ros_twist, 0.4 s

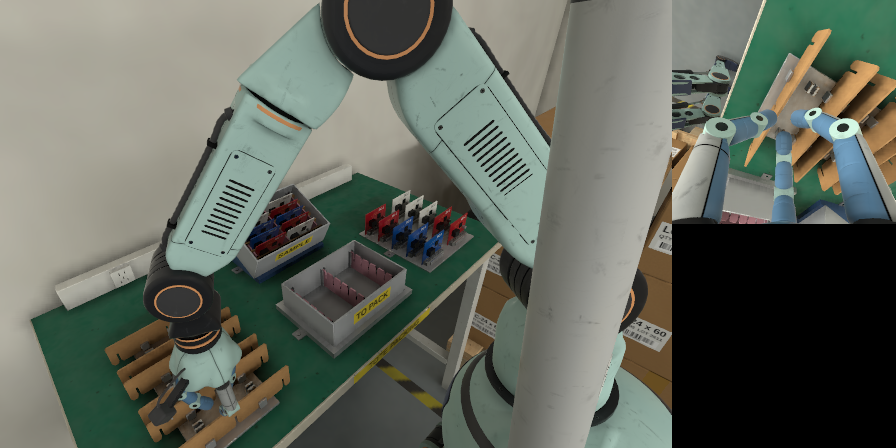R 293 339 91, 3 0 -100, 100 -3 3, 18, tips 0 -17 146, 14 9 147, -15 9 147. Base. Camera -73 442 627, 59 -59 -54, -71 -70 -1

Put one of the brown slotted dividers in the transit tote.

twist: {linear: {x: -0.019, y: -0.007, z: -0.013}, angular: {x: -0.01, y: -0.51, z: 0.02}}
gripper: {position: 0.019}
thumb: {thumb_x: 0.000, thumb_y: 0.000, thumb_z: 0.000}
index: {index_x: 0.000, index_y: 0.000, index_z: 0.000}
middle: {middle_x: 0.000, middle_y: 0.000, middle_z: 0.000}
cmd_vel: {linear: {x: 0.000, y: 0.000}, angular: {z: 0.000}}
